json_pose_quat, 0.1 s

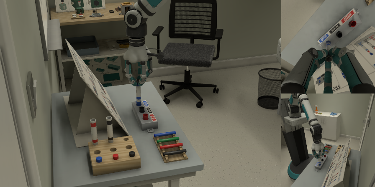R 654 -166 138, 0 0 -100, 97 23 0, 18, tips 0 -14 148, 16 -5 147, 11 15 148, -11 14 148, -14 -4 146. Base. Camera 490 1110 714, 11 -89 -44, -99 -11 -3
{"arm": {"position": [0.654, -0.166, 0.138], "rotation": [0.002, -0.620, -0.784, -0.001], "gripper": 0.018, "thumb": [0.000, -0.014, 0.148], "index": [0.016, -0.005, 0.147], "middle": [0.011, 0.015, 0.148], "ring": [-0.011, 0.014, 0.148], "little": [-0.014, -0.004, 0.146]}, "base": [0.000, 0.000, 0.000]}

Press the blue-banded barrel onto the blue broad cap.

{"arm": {"position": [0.654, -0.166, 0.146], "gripper": 0.032, "thumb": [0.000, -0.023, 0.147], "index": [0.024, -0.007, 0.146], "middle": [0.016, 0.021, 0.147], "ring": [-0.016, 0.021, 0.146], "little": [-0.022, -0.007, 0.146]}}
